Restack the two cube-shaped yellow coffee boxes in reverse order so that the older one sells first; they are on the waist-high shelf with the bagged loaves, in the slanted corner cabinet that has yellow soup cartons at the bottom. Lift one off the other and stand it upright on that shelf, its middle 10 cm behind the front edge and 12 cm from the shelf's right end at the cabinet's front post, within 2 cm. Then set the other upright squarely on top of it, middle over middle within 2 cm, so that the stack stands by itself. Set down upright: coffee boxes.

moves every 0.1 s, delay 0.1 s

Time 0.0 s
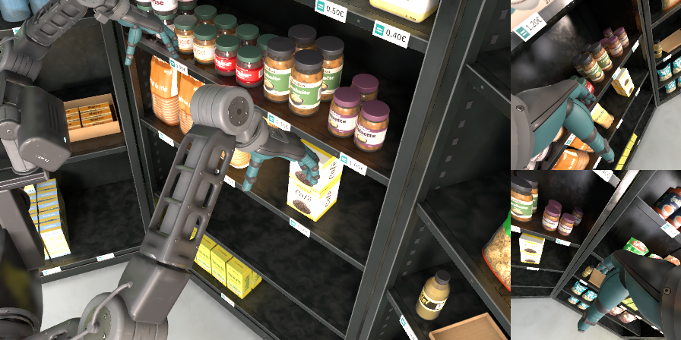C544 R511664415500600500595500533096t515488623i521606624m504606625r487607622e452668343 L436672531501600499405500467096t515512623i521394624m504394625r487393622e347683541

hold
B500500504
B501500514
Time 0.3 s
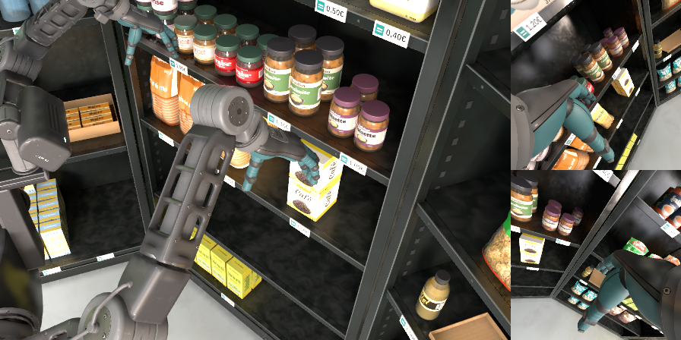C544 R511664416500600500594500533096t515488623i521606624m504606625r487607622e453668343 L436672531501600499406500467096t515512623i521394624m504394625r487393622e347683541

B502500528
B503500542
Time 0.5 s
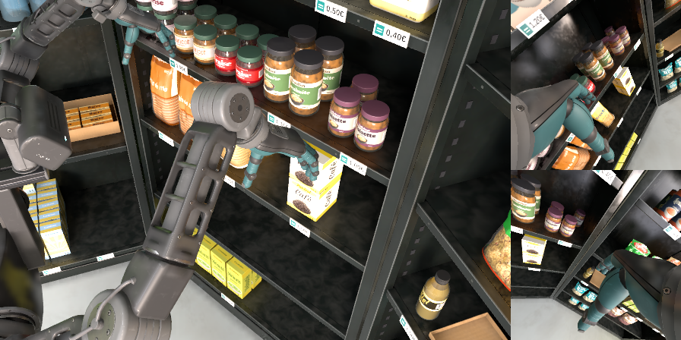C544 R511664421500600500593500536096t515488623i521606624m504606625r487607622e455668347 L431672534501600499407500464096t515512623i521394624m504394625r487393622e342683540

B503500554
B503500564
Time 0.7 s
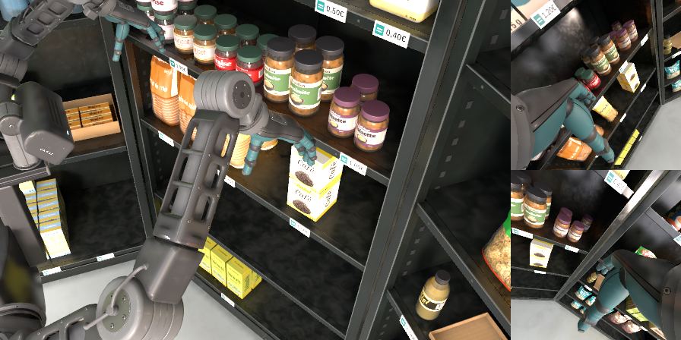C544 R510663433500600500590501543096t515488623i521606624m504606625r487607622e460668354 L422672539501600499410501457096t515512623i521394624m504394625r487393622e333683539

B504499571
B505499575
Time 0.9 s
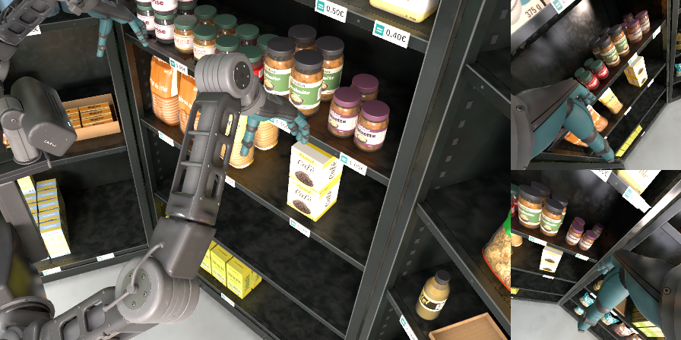C544 R507664449500600499585501552096t515488623i521606624m504606625r487607622e466668365 L409672545501600500415501448096t515512623i521394624m504394625r487393622e320683536

B505499577
B504499575
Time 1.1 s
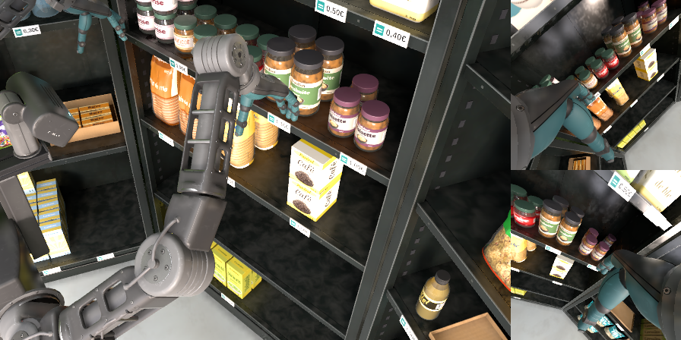C544 R503663465500600499579501562096t515488623i521606624m504606625r487607622e471668378 L394672550501600500421501438096t515512623i521394624m504394625r487393622e307683531

B504499571
B504498564
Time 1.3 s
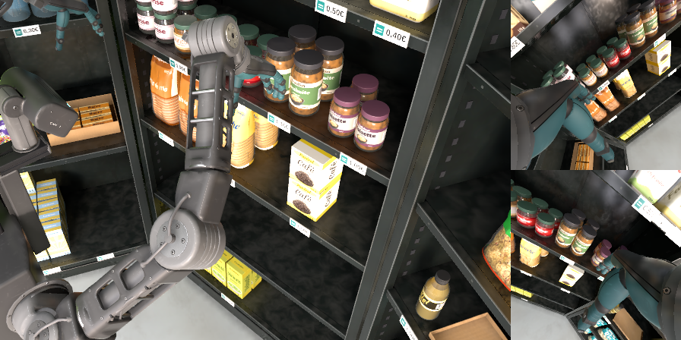C544 R496664480500600499572501570096t515488623i521606624m504606625r487607622e474668390 L379672553501600500428501430096t515512623i521394624m504394625r487393622e295683524

B503498555
B502499543
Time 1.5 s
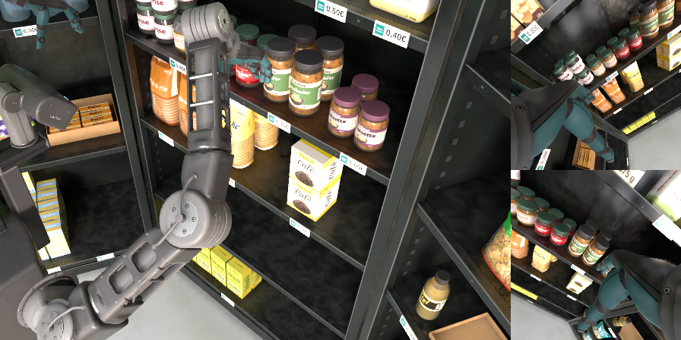C544 R491663491500600499566501575096t515488623i521606624m504606625r487607622e476668399 L368672554501600500434501425096t515512623i521394624m504394625r487393622e286683518

B501500530
B501500516
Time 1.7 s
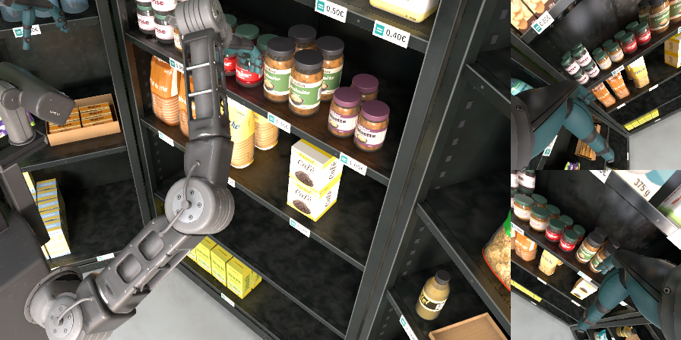C544 R486664498500600499562501579096t515488623i521606624m504606625r487607622e476668405 L361672554501600500438501421096t515512623i521394624m504394625r487393622e281683514

hold
hold
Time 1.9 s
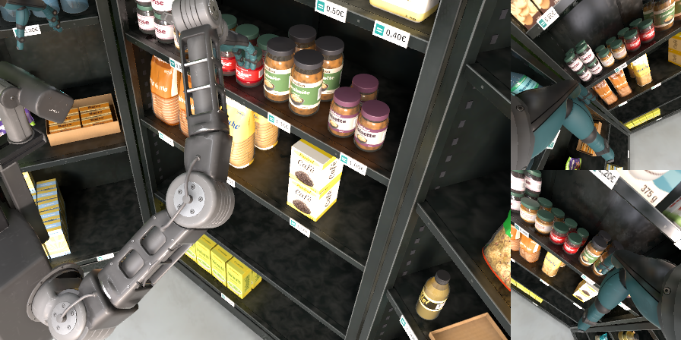C544 R486664499500600499561500579096t515488623i521606624m504606625r487607622e477668406 L360672554501600500439501421096t515512623i521394624m504394625r487393622e280683514

hold
hold
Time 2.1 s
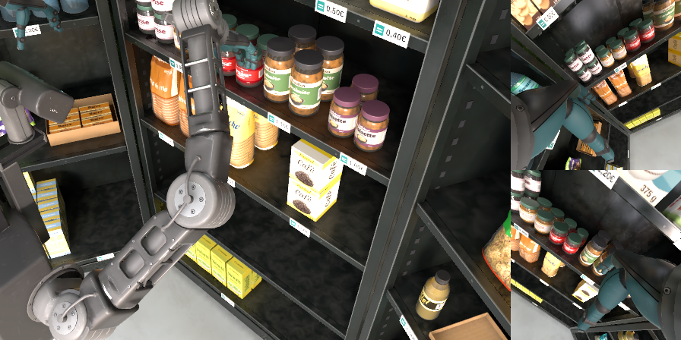C544 R486664499500600499561500579096t515488623i521606624m504606625r487607622e477668406 L360672554501600500439500421096t515512623i521394624m504394625r487393622e280683514

hold
hold
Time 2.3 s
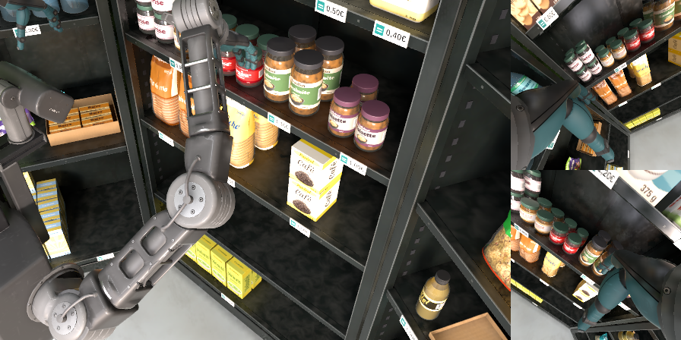C544 R486664499500600499561500579096t515488623i521606624m504606625r487607622e477668406 L360672554501600500439500421096t515512623i521394624m504394625r487393622e280683514

Rt500496499i500505498m500502499r500501500
Rt500488495i500514493m500509495r500506497
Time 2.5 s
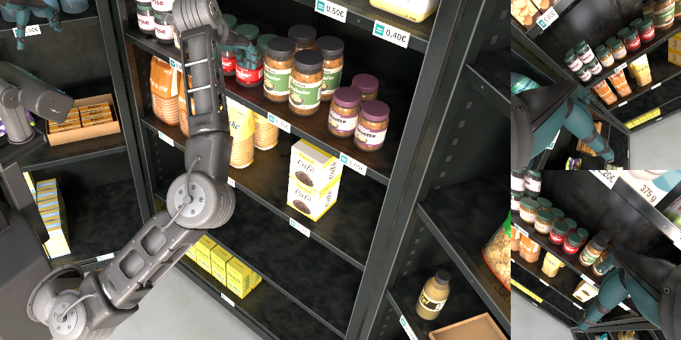C544 R486664499500600499561500579096t515487623i521607624m504607625r487607622e477668406 L360672554501600500439500421096t515512623i521394624m504394625r487393622e280683514

Rt499482489i500522486m500517489r500514492
Rt501481486i500519485m500518487r500516489
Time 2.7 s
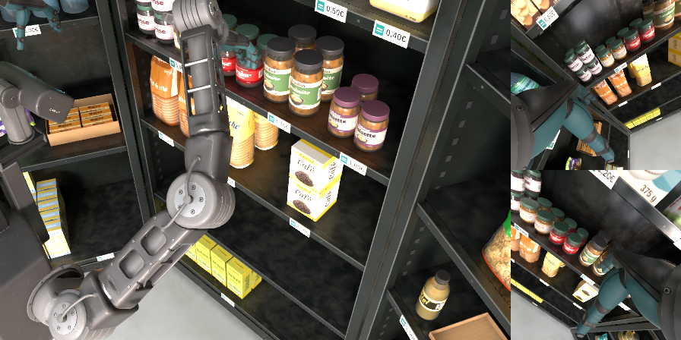C544 R486664499500600499561500579096t515476618i521617619m504616620r487614618e477668406 L360672554501600500439500421096t515512623i521394624m504394625r487393622e280683514

Rt503487488m500511491r500516488
Rt500494493m500508493
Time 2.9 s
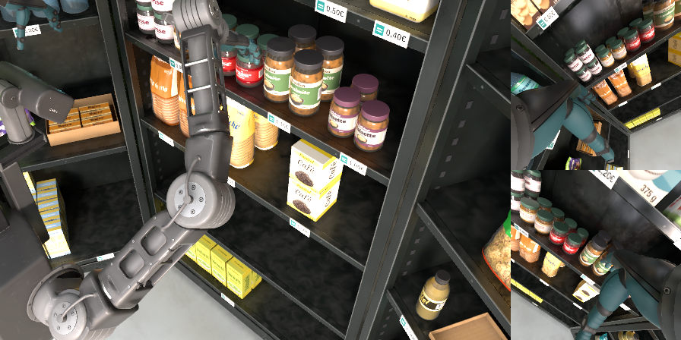C544 R486664499500600499561500579096t516466609i521628610m504626612r487625610e477668406 L360672554501600500439500421096t515512623i521394624m504394625r487393622e280683514

Rr500506494
hold
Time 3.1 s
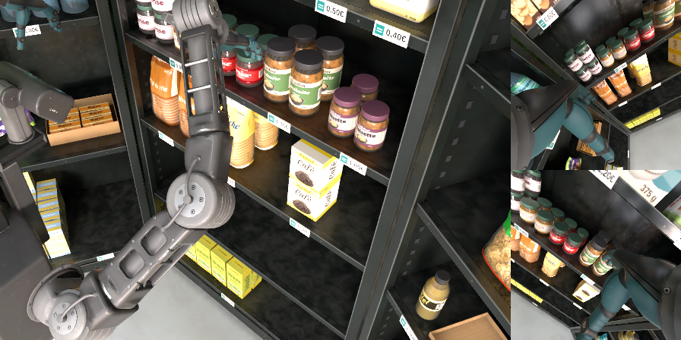C544 R486664499500600499561500579096t515464606i521630607m504629609r487629606e477668406 L360672554501600500439500421096t515512623i521394624m504394625r487393622e280683514

R501500498t500504505i500494505m500495504r500495504
R506498491503499502500m500495504r500495504
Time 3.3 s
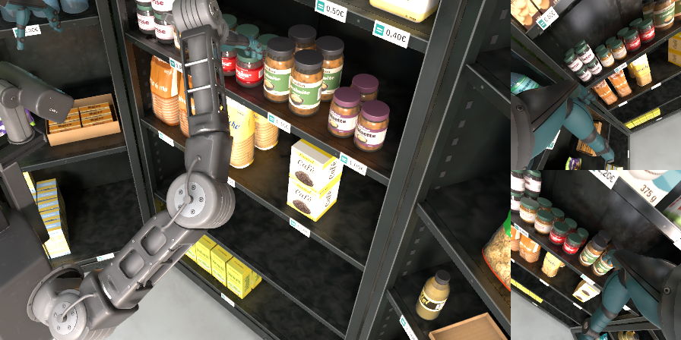C544 R486664498500600499561500579096t515465607i521628608m504629609r487629606e477668406 L360672554501600500439500421096t515512623i521394624m504394625r487393622e280683514

R513497482507498505500m500496504r500496504
R522500472510497507500t500502500i500498501m500499500
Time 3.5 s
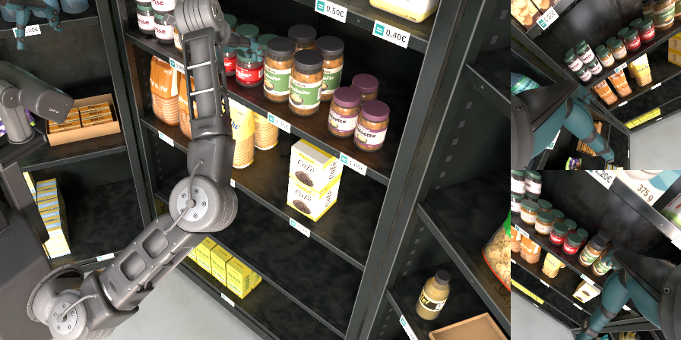C544 R488663495497600504560499580096t515468611i521624612m504625612r487625609e480670401 L360672554501600500439500421096t515512623i521394624m504394625r487393622e280683514

R526504467513496509500t500509504i500494503m500497501
R528511466514496510500t500502501i500499501m500499500
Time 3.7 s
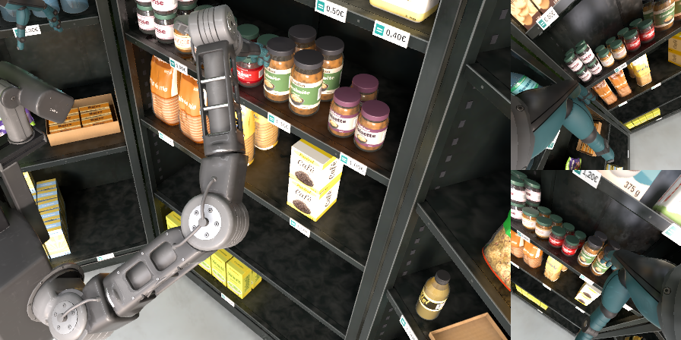C544 R493664489491599513558495581096t515470611i521622613m504624612r487625610e487675392 L360672554501600500439500421096t515512623i521394624m504394625r487393622e280683514

R527518468515496511500t500504503i500496502m500498501
R525526472516496511500t500509505i500494503m500496502
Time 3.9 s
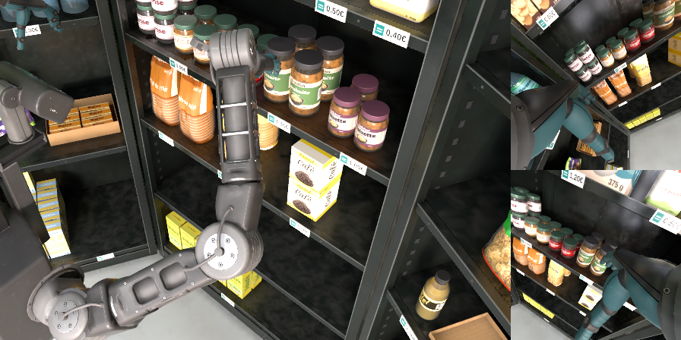C544 R499667482483596523556490582096t515472613i521621614m504623613r487625610e492683382 L360672554501600500439500421096t515512623i521394624m504394625r487393622e280683514

R523533477516497510500t500497499i500503499m500501501
R520539482516498510500i500506497
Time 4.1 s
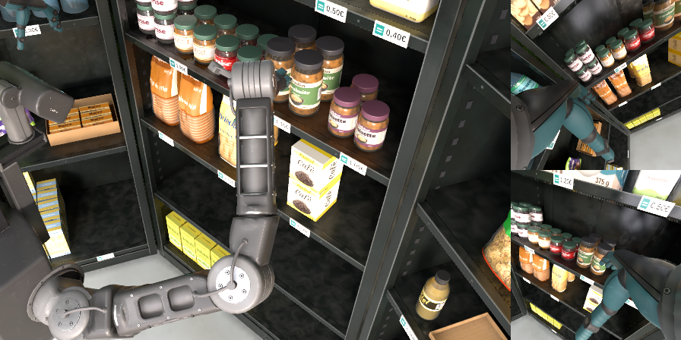C544 R503674478476591534555484582096t515477616i521618615m504622614r487625610e496693372 L360672554501600500439500421096t515512623i521394624m504394625r487393622e280683514

R517543487516499510500m500503499
R514547491517499510500
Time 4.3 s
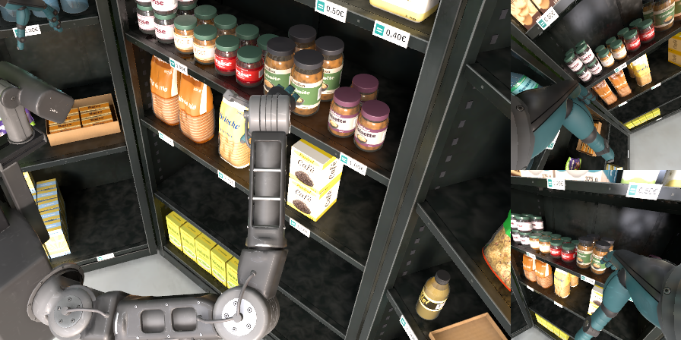C544 R507682475469584544556478580096t515470613i521624613m504624614r487625610e497702362 L360672554501600500439500421096t515512623i521394624m504394625r487393622e280683514

R511549494517500510500
R509550497517502510500
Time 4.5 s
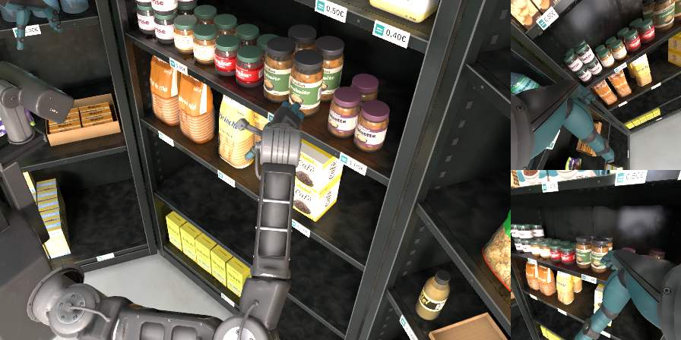C544 R509692474463576554557472577096t515470612i521624612m504625613r487625610e496710352 L360672554501600500439500421096t515512623i521394624m504394625r487393622e280683514

R507549499517503510500
R505547501516504509500
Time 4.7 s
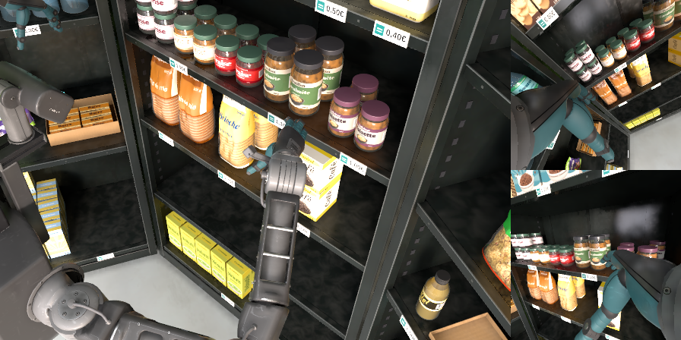C544 R510702474460566564561467572096t515470612i521624612m504625613r487625610e494715345 L360672554501600500439500421096t515512623i521394624m504394625r487393622e280683514

R504545501516505509500
R503542501516507508500
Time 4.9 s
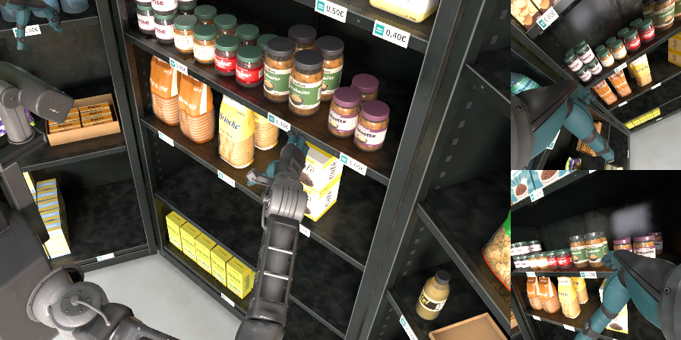C544 R511711475458555572566463566096t515470612i521624612m504625613r487625610e491717339 L360672554501600500439500421096t515512623i521394624m504394625r487393622e280683514

R504540500516509508500
R505537500515510508500
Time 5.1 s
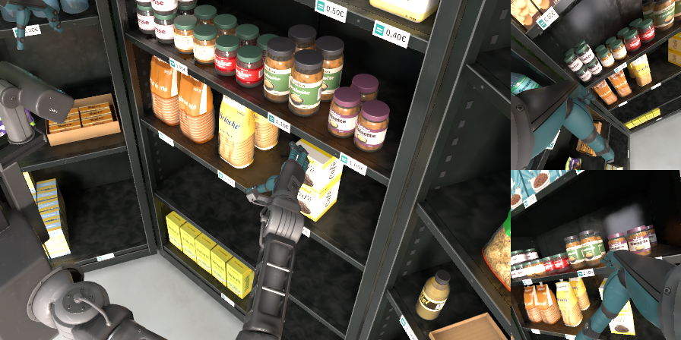C544 R511719475460544581572460557096t515470612i521624612m504625613r487625610e489719336 L360672554501600500439500421096t515512623i521394624m504394625r487393622e280683514

R505534500514511507500
R506531500513512507500
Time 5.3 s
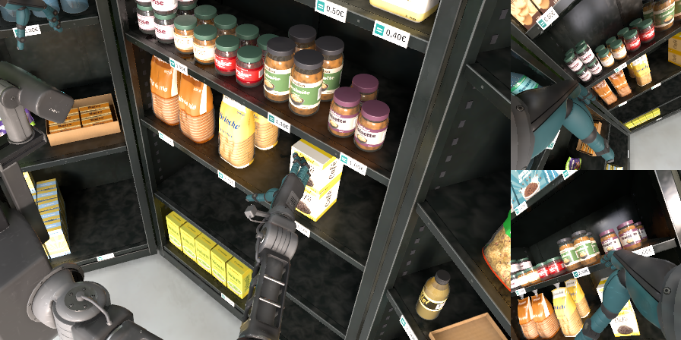C544 R513726475465533587578459547096t515470612i521624612m504625613r487625610e488720334 L360672554501600500439500421096t515512623i521394624m504394625r487393622e280683514

R509530499512513507500
R511528499511514507500
